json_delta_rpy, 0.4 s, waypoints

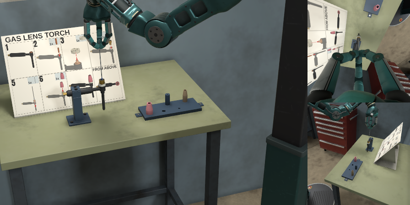R 614 109 1140, 0 0 -100, -73 69 0, 0, tips 0 -7 151, 5 3 152, -7 4 152. Base. Camera -671 1143 1771, 62 -63 -46, -72 -70 -2

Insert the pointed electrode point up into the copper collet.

{"arm": {"position": {"x": 0.2, "y": 0.1, "z": -57.2}, "thumb": {"thumb_x": 0.0, "thumb_y": 10.9, "thumb_z": -6.1}, "index": {"index_x": -13.9, "index_y": -9.0, "index_z": -9.9}, "middle": {"middle_x": 14.0, "middle_y": -10.0, "middle_z": -10.0}}}
